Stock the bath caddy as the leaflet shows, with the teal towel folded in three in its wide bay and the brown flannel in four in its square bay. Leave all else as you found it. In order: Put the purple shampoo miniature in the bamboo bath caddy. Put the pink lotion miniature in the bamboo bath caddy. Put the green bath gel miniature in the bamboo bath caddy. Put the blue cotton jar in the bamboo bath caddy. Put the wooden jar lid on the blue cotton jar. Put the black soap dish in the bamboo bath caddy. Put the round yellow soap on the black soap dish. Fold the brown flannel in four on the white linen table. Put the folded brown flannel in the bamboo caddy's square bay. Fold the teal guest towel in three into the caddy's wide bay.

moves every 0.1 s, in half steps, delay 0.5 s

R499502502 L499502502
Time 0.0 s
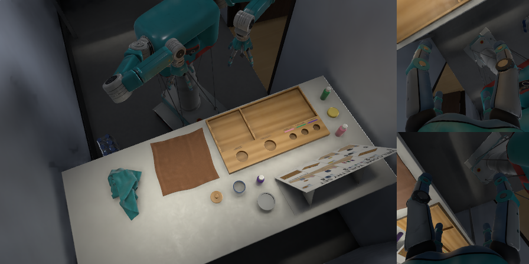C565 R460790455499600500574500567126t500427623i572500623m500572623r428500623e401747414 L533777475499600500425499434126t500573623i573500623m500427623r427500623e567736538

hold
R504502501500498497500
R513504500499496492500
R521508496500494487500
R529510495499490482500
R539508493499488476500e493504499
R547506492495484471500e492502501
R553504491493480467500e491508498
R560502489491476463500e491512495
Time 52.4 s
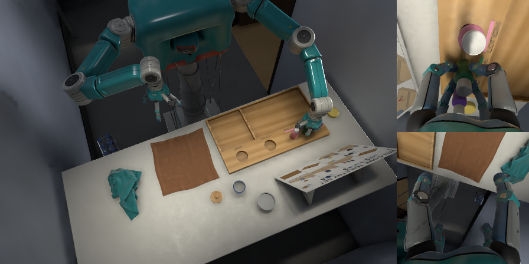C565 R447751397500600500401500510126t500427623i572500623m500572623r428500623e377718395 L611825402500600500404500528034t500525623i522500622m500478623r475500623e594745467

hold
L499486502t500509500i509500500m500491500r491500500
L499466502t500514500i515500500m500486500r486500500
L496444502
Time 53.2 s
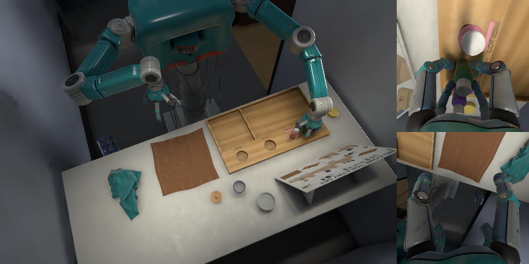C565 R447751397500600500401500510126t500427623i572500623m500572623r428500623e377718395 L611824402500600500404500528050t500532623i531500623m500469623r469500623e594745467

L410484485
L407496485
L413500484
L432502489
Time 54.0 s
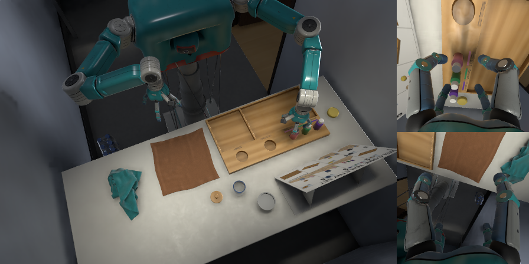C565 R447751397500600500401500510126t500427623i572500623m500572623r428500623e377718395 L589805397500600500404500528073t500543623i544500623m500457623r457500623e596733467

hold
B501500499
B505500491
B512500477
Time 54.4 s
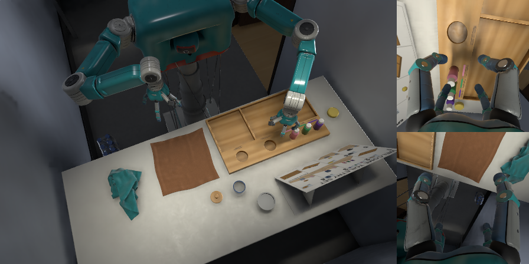C565 R447751397500600500401500510126t500427623i572500623m500572623r428500623e377718395 L578805395500600500404500528073t500543623i544500623m500457623r457500623e594734464

B520499460
R497504498 L497504495 B526498446
B532496439
B535494438
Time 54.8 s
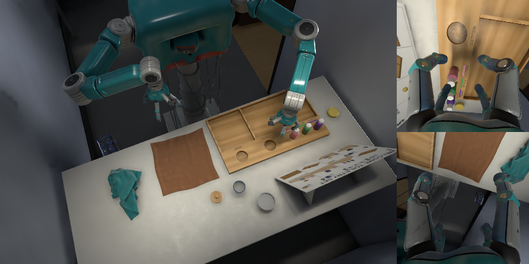C565 R447751397500600500401500510126t500427623i572500623m500572623r428500623e378718394 L578805395500600500404500529073t500543623i544500623m500457623r457500623e594734464

B536492444
B534490457
B529488469
B523486481
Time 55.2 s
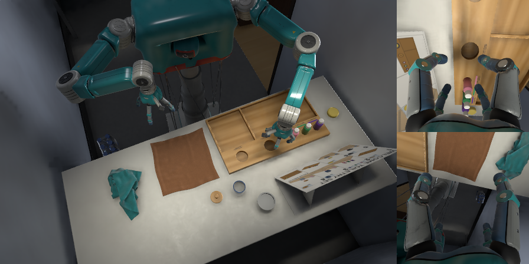C565 R439751392500600500402500521126t500427623i572500623m500572623r428500623e369718397 L568805375500600500408500539073t500543623i544500623m500457623r457500623e592734442

R501500506 B516485496
R502500504 L503498505 B508483511
hold
hold
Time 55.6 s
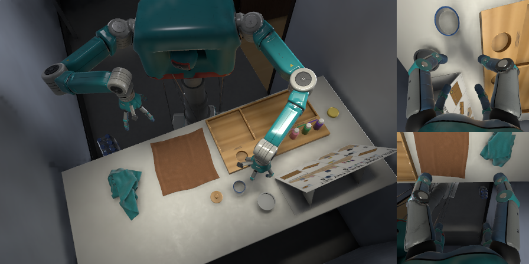C565 R421751386500600500410500543126t500427623i572500623m500572623r428500623e354718407 L543805340500600500420500559073t500543623i544500623m500457623r457500623e581734399

L496502502500500500500
hold
hold
hold
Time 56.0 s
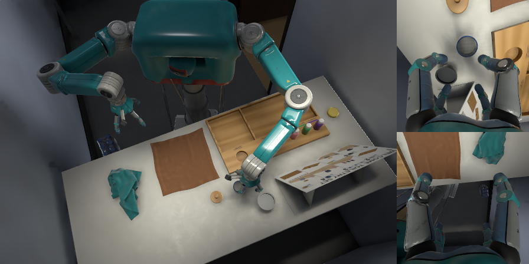C565 R416751382500600500412500548126t500427623i572500623m500572623r428500623e351718408 L536805330500600500423500564073t500543623i544500623m500457623r457500623e577734387

hold
L499500502
hold
L499504502 B500500500
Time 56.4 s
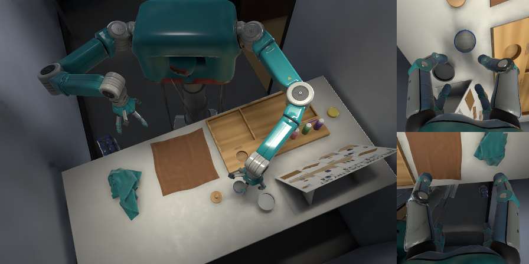C565 R417751382500600500412500547126t500427623i572500623m500572623r428500623e352718407 L537805331500600500422500563073t500543623i544500623m500457623r457500623e578734388

L490514503
L476524504
L464544497
L453560495
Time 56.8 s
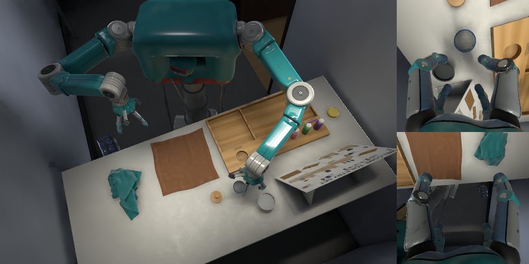C565 R417751382500600500412500547126t500427623i572500623m500572623r428500623e352718407 L537805331500600500422500563073t500543623i544500623m500457623r457500623e578734388

L459550500
L472532503
L486516502
hold
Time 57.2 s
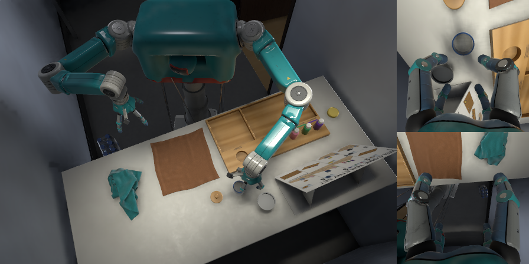C565 R417751384500600500412500547126t500427623i572500623m500572623r428500623e352718407 L535808332500600500422500563073t500543623i544500623m500457623r457500623e576735388

hold
hold
hold
hold
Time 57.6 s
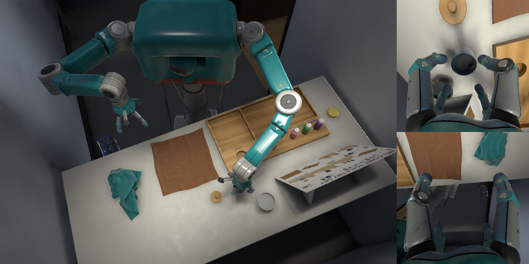C565 R417751383500600500412500547126t500427623i572500623m500572623r428500623e352718407 L526818331500600500422500563073t500543623i544500623m500457623r457500623e568742385

L500502503
hold
hold
hold
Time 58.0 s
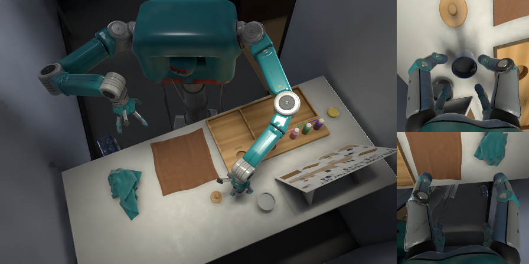C565 R417751382500600500412500547126t500427623i572500623m500572623r428500623e351718407 L525819330500600500422500563073t500543623i544500623m500457623r457500623e567742385

L500514503
L502528504
L502540504
L500542503
